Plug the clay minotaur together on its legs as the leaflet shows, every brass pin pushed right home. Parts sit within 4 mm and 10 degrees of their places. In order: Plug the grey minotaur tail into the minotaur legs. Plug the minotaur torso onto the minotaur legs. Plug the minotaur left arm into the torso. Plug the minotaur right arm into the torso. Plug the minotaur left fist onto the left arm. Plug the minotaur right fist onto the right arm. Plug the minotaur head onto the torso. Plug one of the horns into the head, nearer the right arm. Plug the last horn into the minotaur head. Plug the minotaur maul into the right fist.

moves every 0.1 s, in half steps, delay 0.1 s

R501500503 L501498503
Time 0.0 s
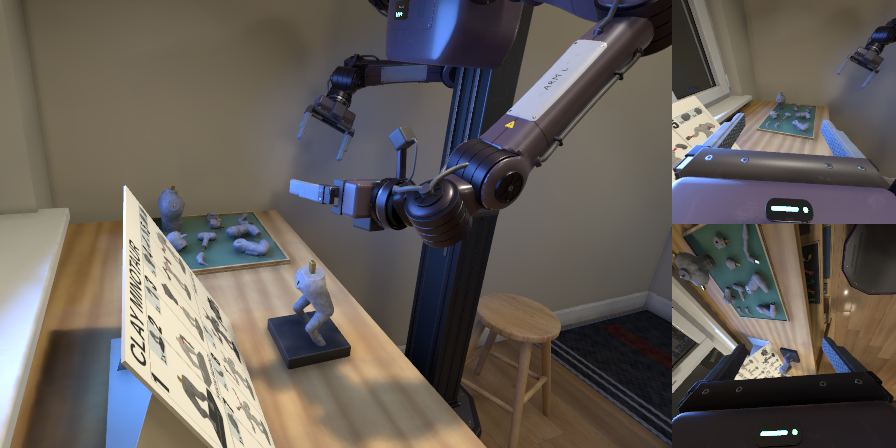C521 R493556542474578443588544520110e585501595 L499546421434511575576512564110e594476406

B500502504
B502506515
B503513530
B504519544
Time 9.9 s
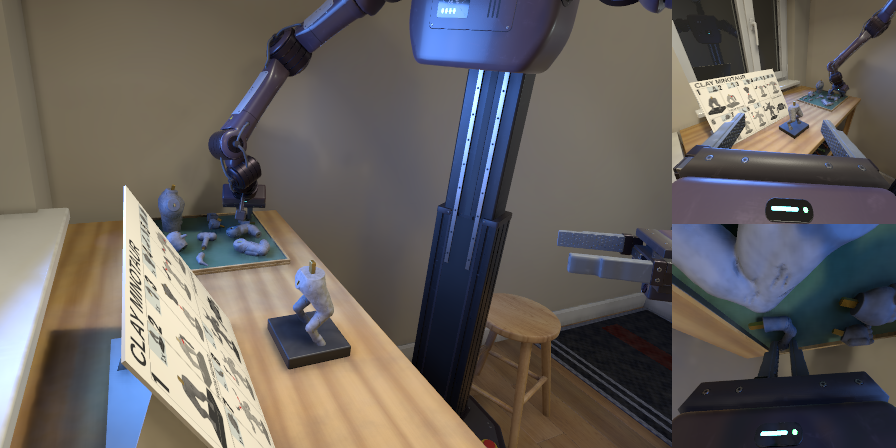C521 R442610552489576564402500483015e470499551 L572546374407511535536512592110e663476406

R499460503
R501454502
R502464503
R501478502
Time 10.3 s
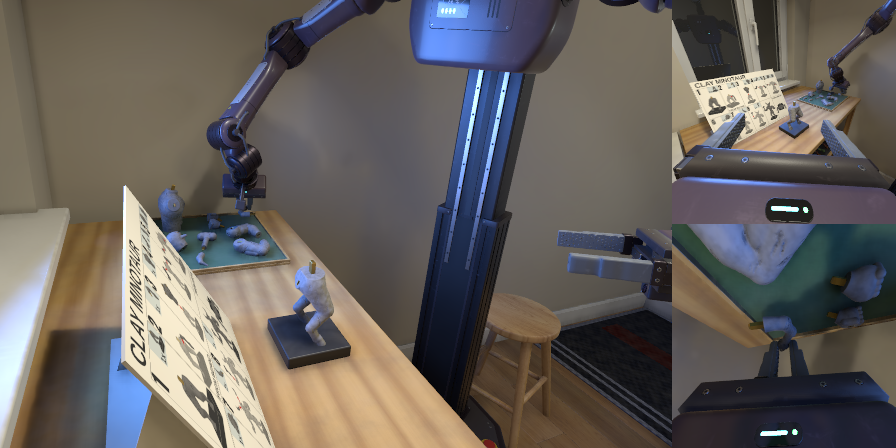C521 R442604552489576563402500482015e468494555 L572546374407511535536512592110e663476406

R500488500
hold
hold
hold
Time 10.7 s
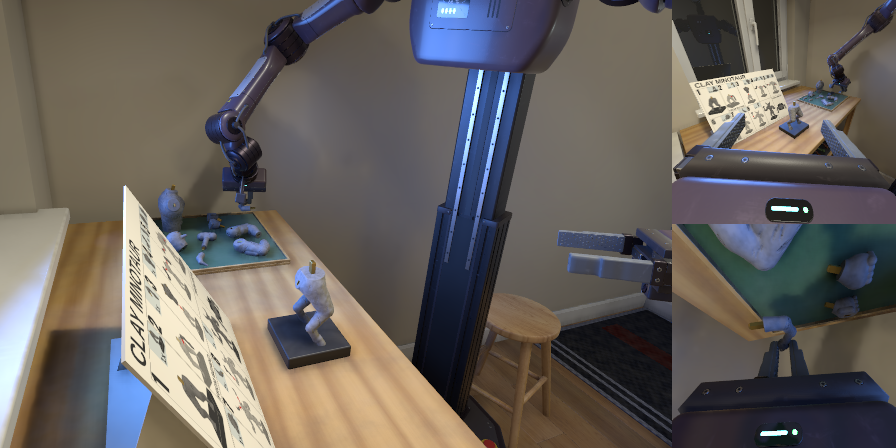C521 R442599552489576564402500483015e468492556 L572546374407511535536512592110e663476406

hold
R505500484493500499500
R508500461486498499500
R514498435478494498500
R518500412470492496500
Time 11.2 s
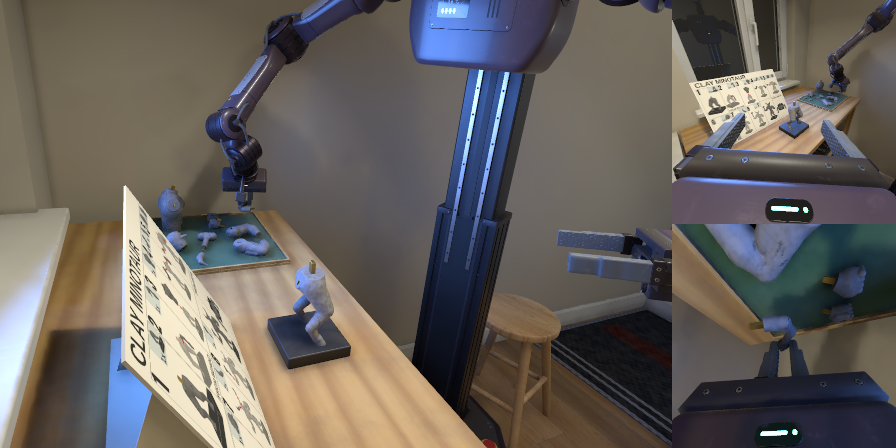C521 R443599548489580560402500482015e467492557 L572545374407511535536512592110e663476406

R519500402466490496500
R522498399464490497500
R521496397465490499500
R521496397465490499500
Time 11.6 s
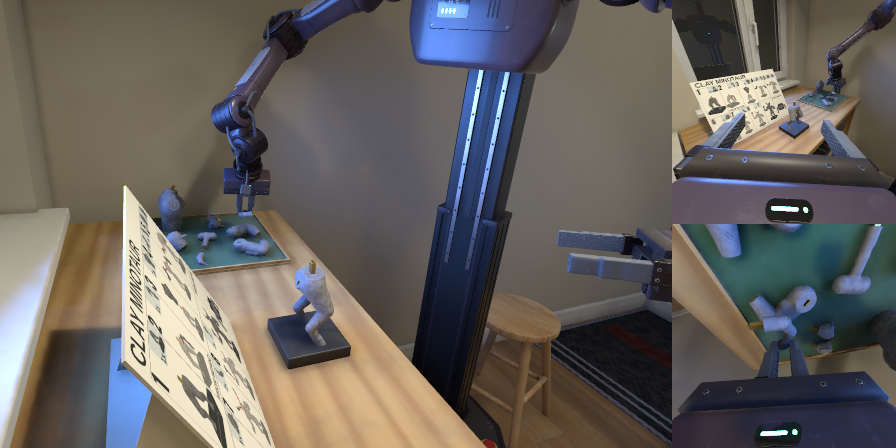C521 R447599526487592538403497475015e467489558 L572546374407511535536512592110e663476406

R520496395462490498500
R520496395462490498500
R521496397465490499500
R521494397463490500500
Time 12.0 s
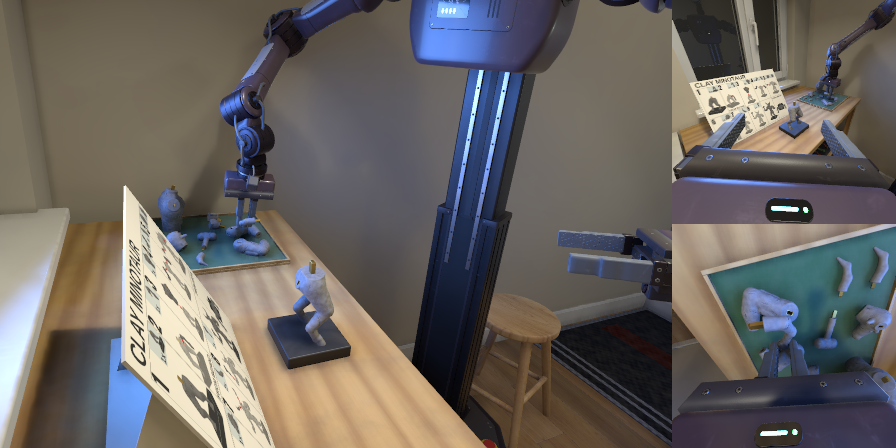C521 R451599503486599510405490469015e467489559 L572546374407511535536512592110e663476406

R521494397463490500500
R522494396464490502500
R522492396464490502500
R521492397464490502500
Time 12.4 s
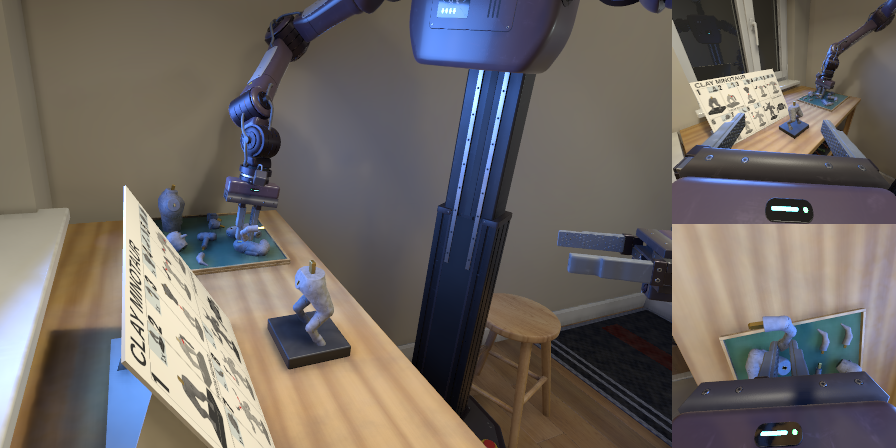C521 R456597479487598483408481466015e468492558 L572546374407511535536512592110e663476406

R521492397464490502500
R521490397464490502500
R522490399464492502500
R522490399463492503500
